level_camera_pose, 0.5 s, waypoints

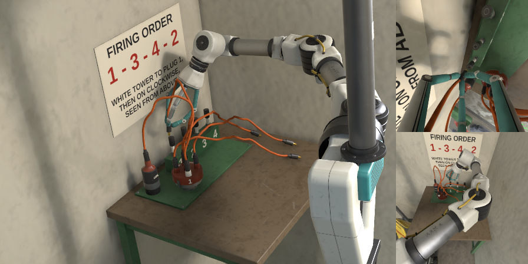R -211 938 1788, -54 83 -13, 59 27 -76, 11, tips 0 -12 199, 11 7 200, -10 6 199. Base. Camera 1125, -6 48 87, 99 13 0
R447734697446583487559527424011t500500500i500500500m500500500 B500500500

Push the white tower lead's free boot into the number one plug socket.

R447735698453588492561525425000t500508498i494497498m506492497 B500501500
